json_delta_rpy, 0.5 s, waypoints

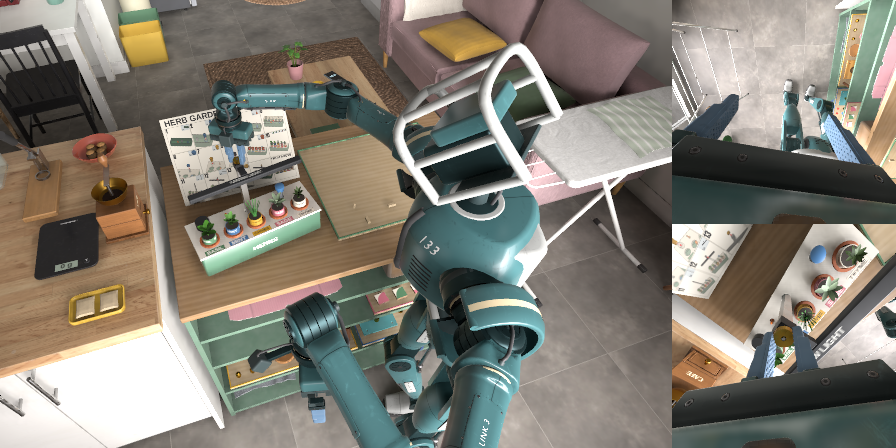R 544 -465 307, 2 -2 -100, -95 31 -2, 23. L 339 250 397, 0 0 -100, 0 -100 0, 110. Base. Camera 319 583 1174, -3 -66 -75, -100 7 -2

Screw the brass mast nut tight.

{"right": {"position": {"x": 0.0, "y": 0.0, "z": 1.0}, "grip": 0.38}, "base": {"forward": -0.1, "left": 0.0, "turn_left": 0.0}}
